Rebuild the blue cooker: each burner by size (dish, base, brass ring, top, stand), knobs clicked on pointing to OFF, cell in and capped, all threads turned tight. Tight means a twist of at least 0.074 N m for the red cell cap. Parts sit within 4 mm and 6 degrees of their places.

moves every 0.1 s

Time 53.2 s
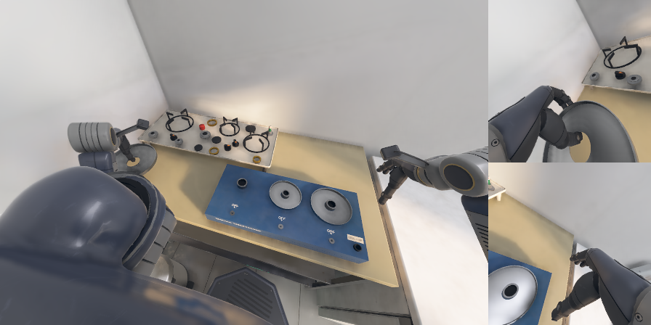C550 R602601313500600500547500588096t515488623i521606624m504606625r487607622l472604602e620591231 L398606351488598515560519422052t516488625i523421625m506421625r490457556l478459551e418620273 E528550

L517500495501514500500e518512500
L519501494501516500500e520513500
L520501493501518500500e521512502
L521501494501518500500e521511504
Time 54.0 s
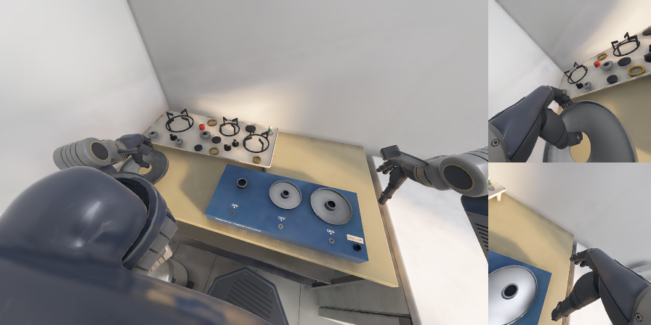C550 R602601313500600500547500588096t515488623i521606624m504606625r487607622l472604602e620591231 L417608347498597523510523403052t516488625i523421625m506421625r490457556l478459551e435629275 E528550

L520502493501518500500e511504504
L521501493501519500500
L521501494500519499500
L520501494500518499500
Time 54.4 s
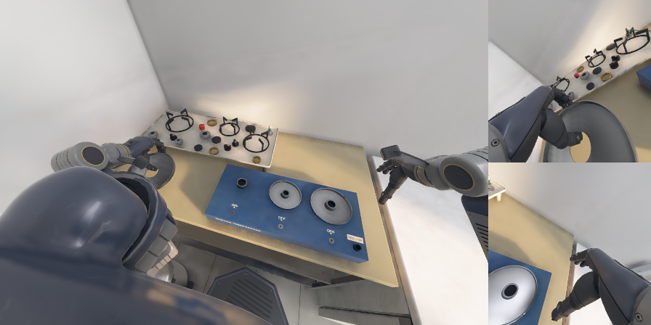C550 R602601313500600500547500588096t515488623i521606624m504606625r487607622l472604602e620591231 L426609345505597524482524405052t516488625i523421625m506421625r490457556l478459551e438630275 E528550

L520501494501518499500
L520502494501518499500
L520502494501518499500
L521502494500519500500t500481497i499508499
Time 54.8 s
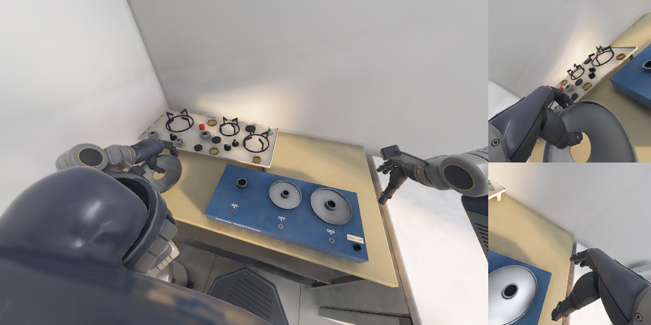C550 R602601313500600500547500588096t515488623i521606624m504606625r487607622l472604602e620591231 L434610343511596524460526412052t516488625i523421625m506421625r490457556l478459551e439631275 E528550

L521501495500519500500
L520501495501518499500
L520501494501518499500
L520501494501518499500e495498500
